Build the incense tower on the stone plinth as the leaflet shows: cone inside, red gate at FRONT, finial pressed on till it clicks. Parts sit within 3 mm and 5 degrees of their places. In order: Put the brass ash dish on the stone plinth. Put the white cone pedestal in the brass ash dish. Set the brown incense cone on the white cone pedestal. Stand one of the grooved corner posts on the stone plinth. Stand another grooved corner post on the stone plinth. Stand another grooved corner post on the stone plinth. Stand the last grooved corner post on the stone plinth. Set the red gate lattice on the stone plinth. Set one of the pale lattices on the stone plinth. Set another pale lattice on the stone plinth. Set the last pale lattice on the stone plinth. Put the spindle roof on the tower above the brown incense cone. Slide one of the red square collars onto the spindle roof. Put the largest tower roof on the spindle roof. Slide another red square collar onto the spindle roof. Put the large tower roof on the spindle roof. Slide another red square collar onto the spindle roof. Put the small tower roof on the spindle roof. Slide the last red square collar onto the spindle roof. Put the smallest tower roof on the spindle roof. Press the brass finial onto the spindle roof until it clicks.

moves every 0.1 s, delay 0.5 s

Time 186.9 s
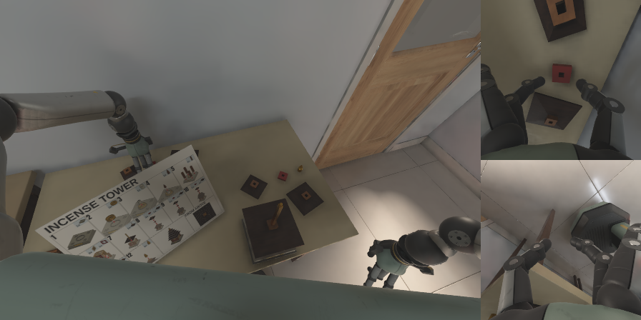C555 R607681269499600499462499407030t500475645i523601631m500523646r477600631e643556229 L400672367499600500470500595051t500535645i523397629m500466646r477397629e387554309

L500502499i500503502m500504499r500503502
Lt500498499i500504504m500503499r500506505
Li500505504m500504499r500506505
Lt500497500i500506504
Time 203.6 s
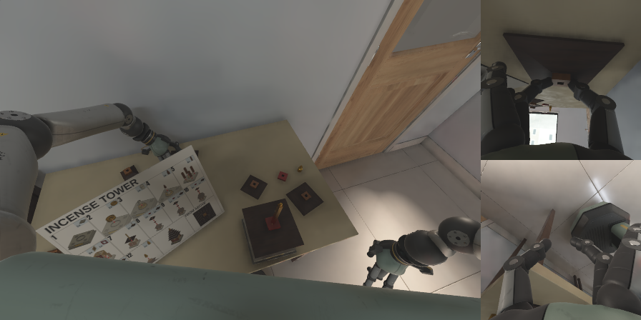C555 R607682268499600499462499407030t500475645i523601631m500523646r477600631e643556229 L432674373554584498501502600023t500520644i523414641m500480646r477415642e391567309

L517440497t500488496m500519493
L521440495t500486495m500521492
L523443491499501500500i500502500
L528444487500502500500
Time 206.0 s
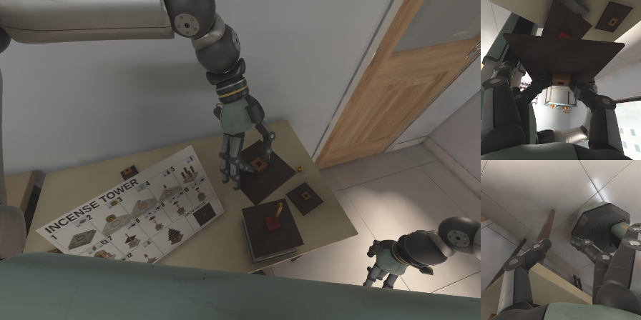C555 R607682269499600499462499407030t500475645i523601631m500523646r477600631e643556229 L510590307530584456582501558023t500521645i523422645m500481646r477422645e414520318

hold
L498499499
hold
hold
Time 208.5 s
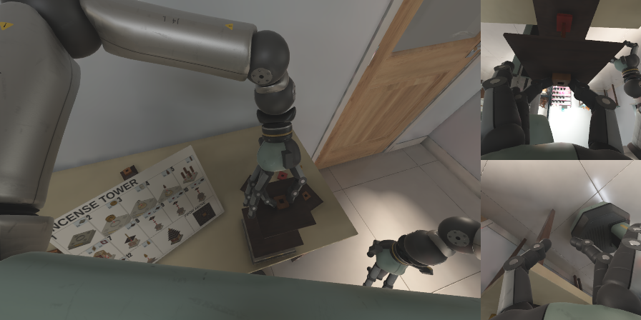C555 R607682269499600499462499407030t500475645i523601631m500523646r477600631e642556229 L521605294512584447597501523023t500521645i523422645m500481646r477422645e438524323

L499527499
L499527499
L499526499
L499523500
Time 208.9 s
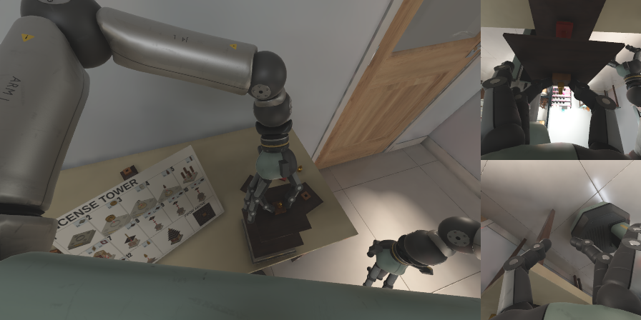C555 R607681269499600499462499407030t500475645i523601631m500523646r477600631e642556229 L521614293512584446597501523023t500521645i523422645m500481646r477422645e440528324

L499519500
L499516499
L499512499
L499507499
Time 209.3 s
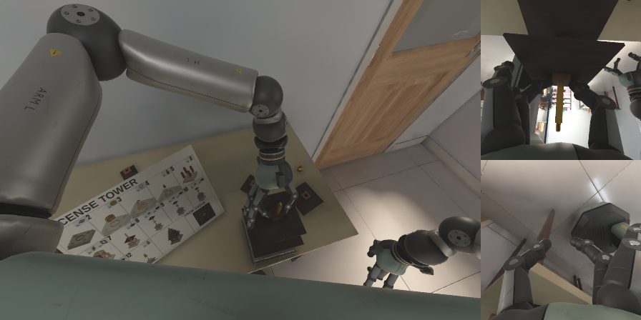C555 R607681269499600499462499407030t500475645i523601631m500523646r477600631e642556229 L521626293512584446597501523023t500521645i523422645m500481646r477422645e442535326

L498503499
hold
hold
hold
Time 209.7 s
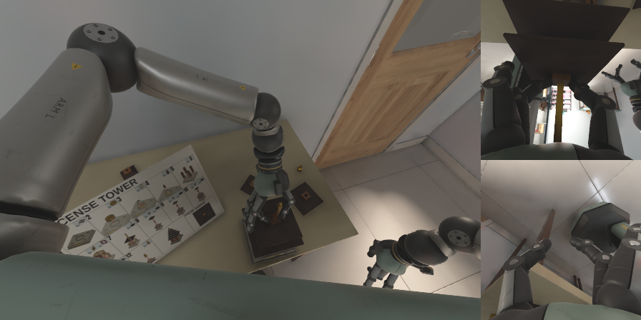C555 R606681269499600499462499407030t500475645i523601631m500523646r477600631e642556229 L521636294512584446597501523023t500521645i523422645m500481646r477422645e444540326

Lt500493498m500511497
Lt500500501m500501500
Lt500501500m500499500
L499500499
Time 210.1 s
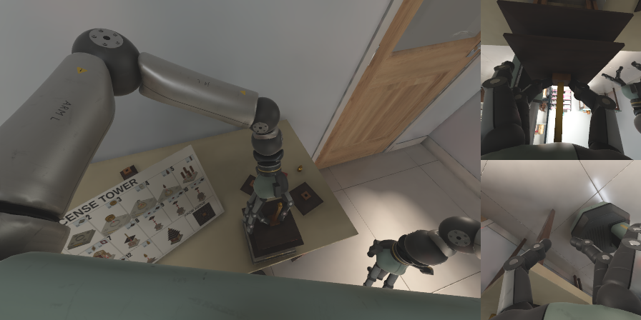C555 R606681269499600499462499407030t500475645i523601631m500523646r477600631e642556229 L521638294512584447597501523022t500521645i523422645m500481646r477422645e444542326

Lt500501499m500499499
Li500498499m500499500r500498499
Lt500505500i500497499m500495500r500497499
Lt500507500i500487493m500494500r500486493
Lt500507500i500483489m500494500r500483491
Lt500504500i500484489r500484490
Lt500501500i500487490r500489492
hold
L498494502i500495496
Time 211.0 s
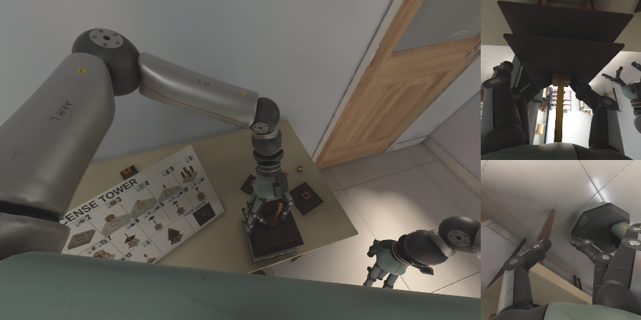C555 R606681269499600499462499407030t500475645i523601631m500523646r477600631e642556229 L521638294512584447597501523030t500525645i523419644m500477646r477420644e444542326

L497486507r500496497
L492482513502498501500i500498498r500496496
L485482519505494503500i500499499
L471490523511487506500r500497497
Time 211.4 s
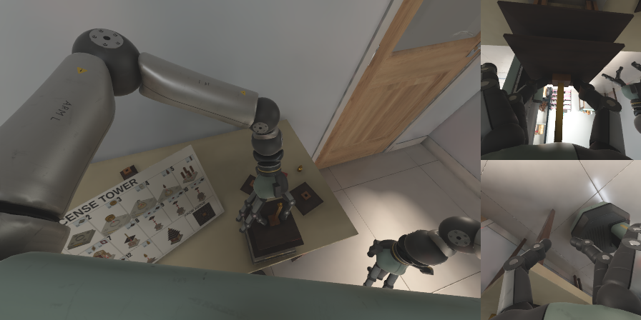C555 R606681269499600499462499407030t500475645i523601631m500523646r477600631e642556229 L521638294512584447597501523040t500529645i523402633m500472646r477404635e444542326

L456505526519479511500e467482496
L448515526523475514500
L447517526525473514500r500499499
L457514521521477512500
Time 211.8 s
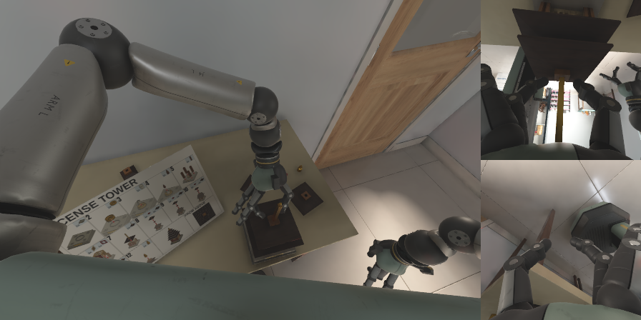C555 R606681269499600499462499407030t500475645i523601631m500523646r477600631e642556229 L519632298512585449597501525040t500529645i523398630m500472646r477400632e442538326

L469510516515484509500
L481506510510490506500
hold
L497500499
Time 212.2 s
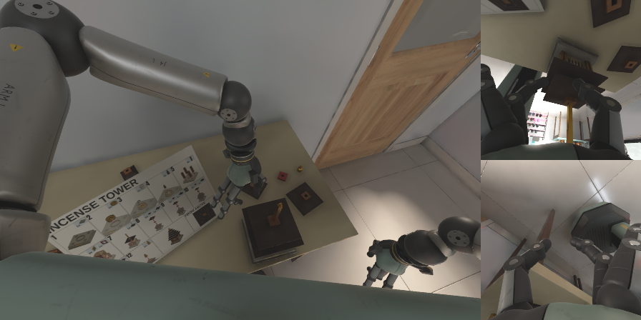C555 R607682269499600499462499407030t500475645i523601631m500523646r477600631e643556229 L501636311509597479583504556040t500529645i523398629m500472646r477398630e429531325

hold
L499499499
B496501505
B485504517
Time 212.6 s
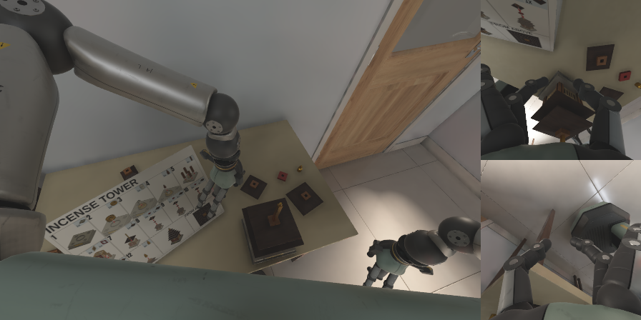C555 R607682269499600499462499407030t500475645i523601631m500523646r477600631e642556229 L489640317501600500569500573040t500529645i523398629m500472646r477398629e425530324

B470508534
B457510548
B448512557
B448512557
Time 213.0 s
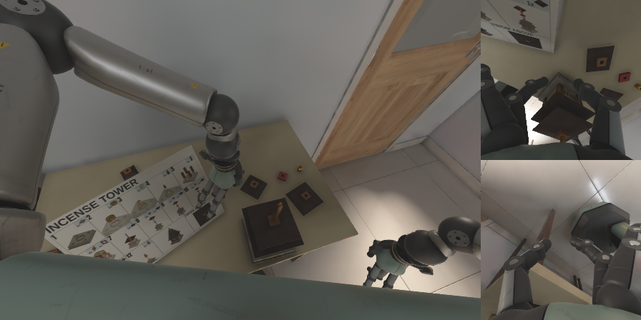C555 R607682269499600499462499407030t500475645i523601631m500523646r477600631e643556229 L489640317500600500569500573040t500529645i523398629m500472646r477398629e426530324

B453511553
B464508541
B478505526
hold
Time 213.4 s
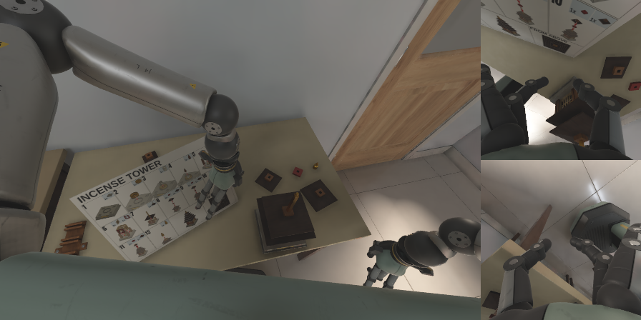C555 R606681267499600499462499407030t500475645i523601631m500523646r477600631e643556226 L488640316500600500569500573040t500529645i523398629m500472646r477398629e428529326

hold
hold
hold
hold
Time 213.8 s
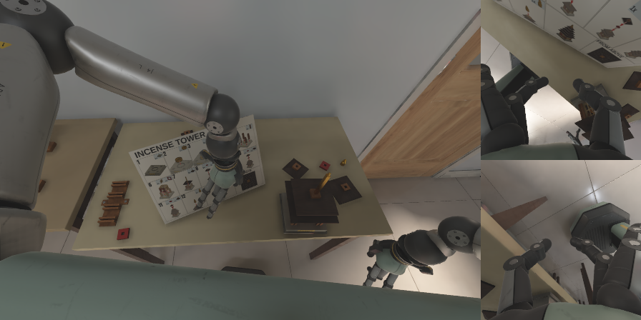C555 R607681270500600499462499407030t500475645i523601631m500523646r477600631e644557231 L489640319501600501569499573040t500529645i523398629m500472646r477398629e428530328

hold
hold
hold
hold
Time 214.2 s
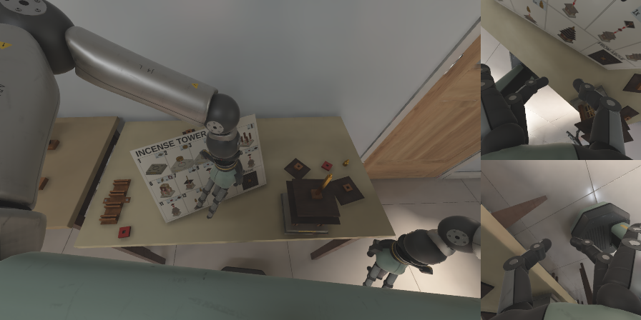C555 R606682268499600499462498407030t500475645i523601631m500523646r477600631e642556228 L489640317500600500569500573040t500529645i523398629m500472646r477398629e425530323

hold
L489490502500495500500t500504500m500497500
L478480506500490500500t500506500m500494500
L468470510500485500500
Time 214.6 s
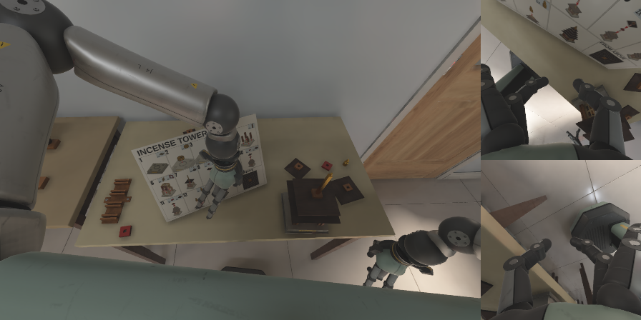C555 R607682269499600499462499407030t500475645i523601631m500523646r477600631e643556230 L489640318500600500569499573040t500529645i523398629m500472646r477398629e426530324

L460462513500480500500
L455459515500477500500
L454460516500476500500e455481472
L451463517500473500500e457483469
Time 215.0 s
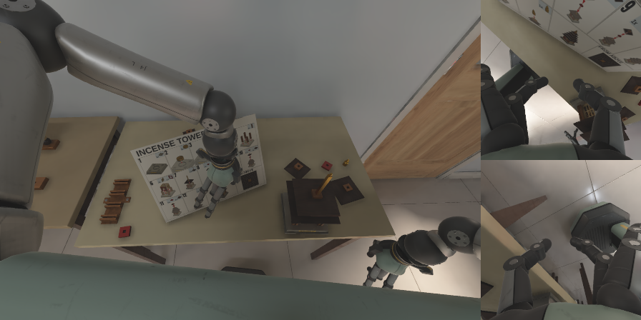C555 R606682269499600499462499407030t500475645i523601631m500523646r477600631e642556229 L486637319500600500565500576042t500530645i523398629m500471646r477398629e423529323

L448467517500470501500e463482467
L445472518500467501500e466487467
L443477519500464500500e468497470
L443484521499463500500e474501475
